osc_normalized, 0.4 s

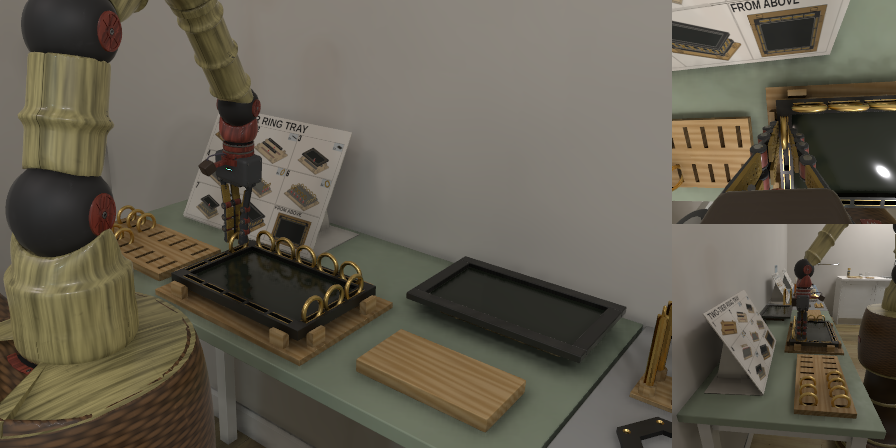R 527 271 65, 0 5 -100, 6 -100 -5, 16. Base. Camera -325 -807 635, 68 63 -37, 69 -73 2

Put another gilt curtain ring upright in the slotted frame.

[-0.004, 0.003, 0.062, 0.000, 0.000, 0.000, 0.71, 0.000, 0.000, 0.000]
